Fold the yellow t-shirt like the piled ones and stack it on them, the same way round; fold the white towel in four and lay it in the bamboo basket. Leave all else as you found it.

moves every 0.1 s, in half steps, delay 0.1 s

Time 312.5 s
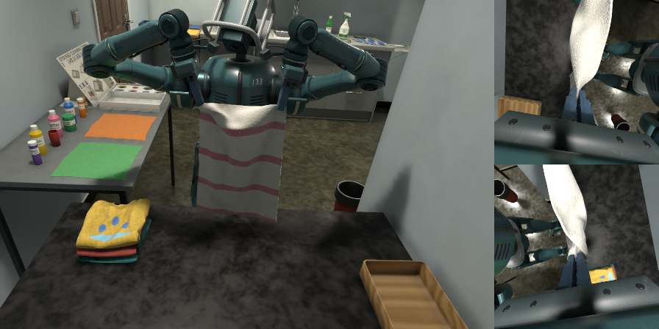C532 R472590465531595501502500400004e394572491 L530591466486599499497500600004e600567494

hold
hold
hold
hold
hold
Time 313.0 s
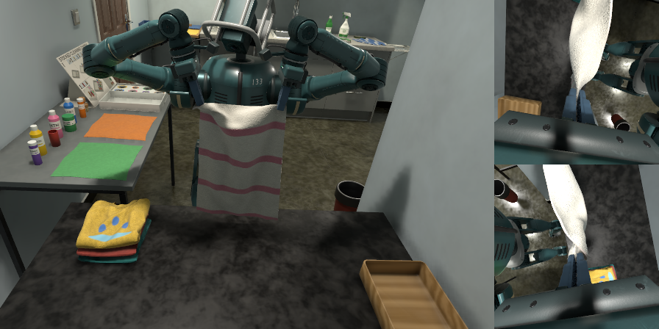C532 R472590465531595501502500400004e394572491 L530591466486599499497500600004e600567494

hold
hold
hold
hold
hold
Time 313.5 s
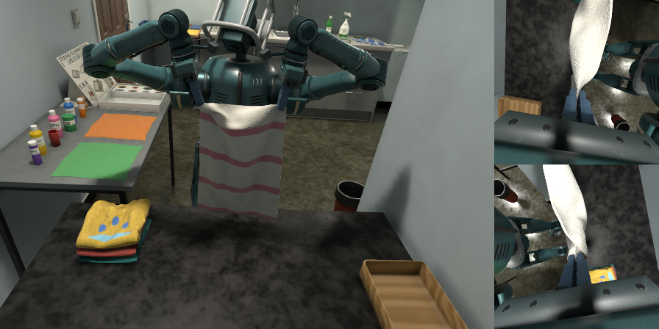C532 R472590465531595501502500400004e394572491 L530591466486599499497500600004e600567494

hold
hold
hold
hold
hold
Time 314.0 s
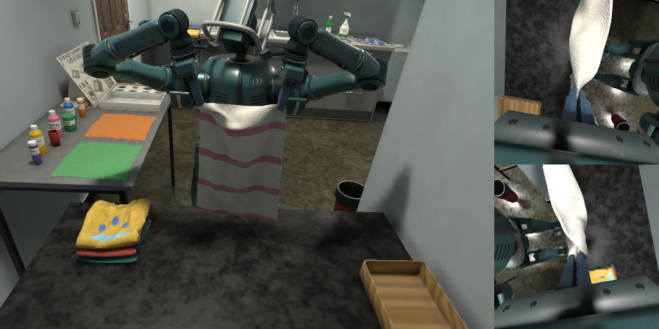C532 R472590465531595501502500400004e394572491 L530591466486599499497500600004e600567494

hold
hold
hold
hold
hold
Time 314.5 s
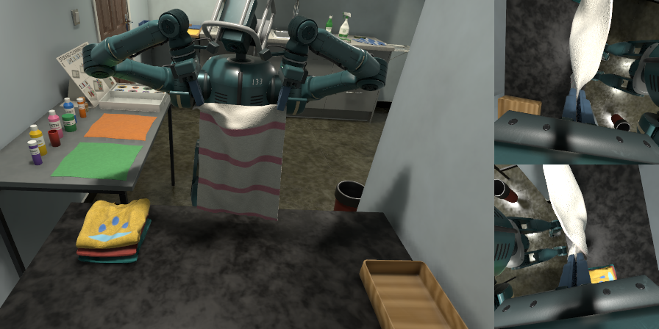C532 R472590465531595501502500400004e394572491 L530591466486599499497500600004e600567494

hold
hold
hold
hold
hold
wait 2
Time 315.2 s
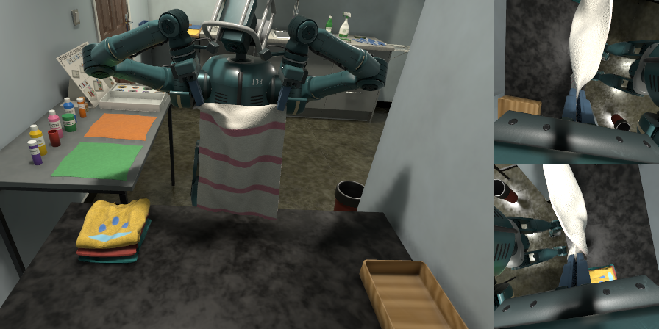C532 R472590465531595501502500400004e394572491 L530591466486599499497500600004e600567494

hold
hold
hold
hold
hold
R495502522502500500500 L501502520504500499500
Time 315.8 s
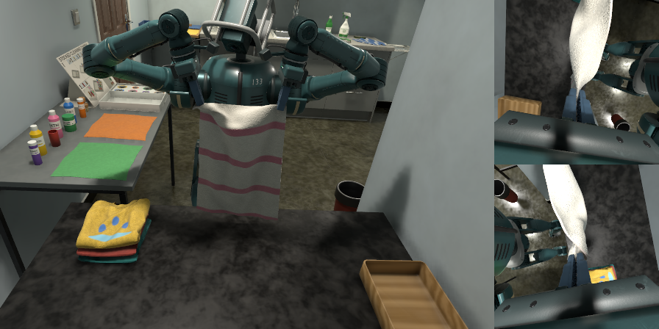C532 R472590465531595501502500400004e394572491 L530591466486599499497500600004e600567494

R491506541506500501500 L501506541506500501500
R487506552506500501500e478500521 L502506553506500501500
R487506552506500501500 L500506553506500501500
R487506552506498501500 L499506551506500501500
R489506550508498500500 L501506551508498500500
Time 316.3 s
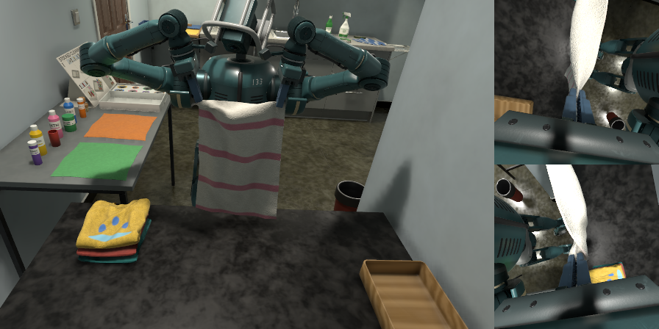C532 R470591476531595504502504400004e390572495 L530592477486599504498496600004e603567496

R491510549508500500500 L503510549510498500500
R493512549510500500500 L503512549510500500500
R495514548510500500500 L502514547510500500500e513500511
R494514546511500502500 L502514547510500500500
R494514546511500502500 L502514547510500500500
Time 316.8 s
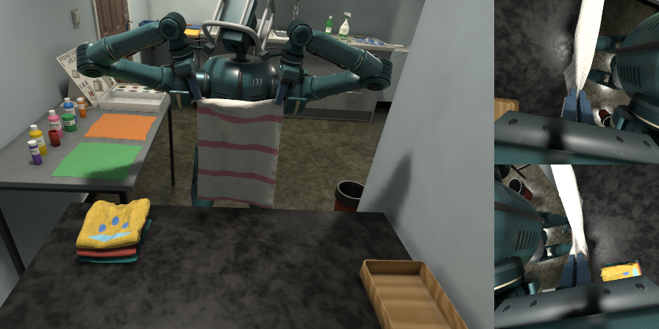C532 R468594489531594512502512401004e385574498 L530595490486598511497488599004e606568499

R494514545510500500500 L502514545511500502500
R495522532508500500500 L501522533508500500500
R498530517506500501500 L502530518
R498534509e491512506 L500536510504500499500
R498536509504500499500e490512510 L502536508504500501500
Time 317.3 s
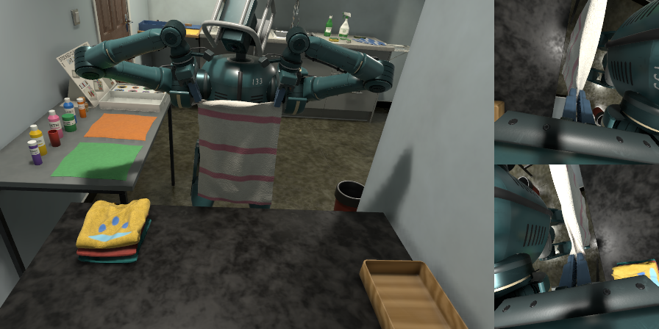C532 R467601497530593518502519402004e382577501 L531602499486597518497482598004e610570500

R498536511504498499500 L500534508504500501500
R500536508 L502536508
R498538502502500502500 L501540504502500500500
R498542500 L500544502e508514500
R500544498 L500544498e506512501
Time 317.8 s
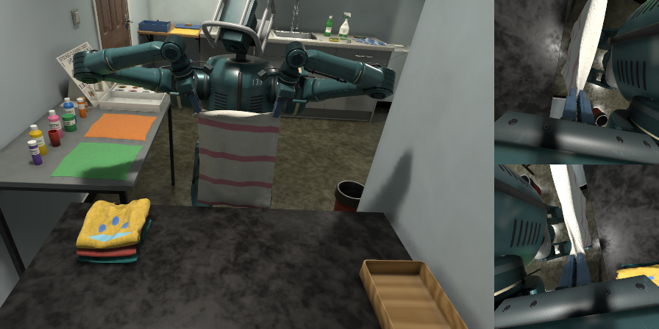C532 R467610499530593520503521402004e380581502 L531611500485597520497480598004e611575500

R500546498 L502544498
R500546500 L502544498
R499542496 L501542494
R500526482498500500500 L502528481
R500510465496500499500 L502510465498500498500
